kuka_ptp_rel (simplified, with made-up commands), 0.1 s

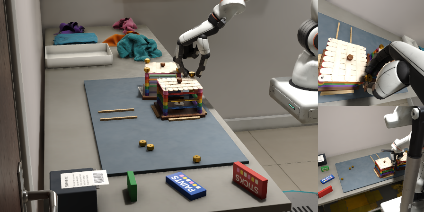R joints 8 -11 140 -43 23 46, 497 -87 138, -1 0 -100, 88 -47 -1, 26, tips 21 43 176, 33 90 178, 9 90 178, -14 57 94, -30 56 84. Torso joints 482. Base. Camera 981 1705 711, -18 -92 -36, -98 20 0

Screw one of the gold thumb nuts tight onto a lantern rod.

PTP_REL {A1 1.39, A2 -0.02, A3 -0.03, A4 8.67, A5 -1.47, A6 -10.86}
GRIP(25.4)
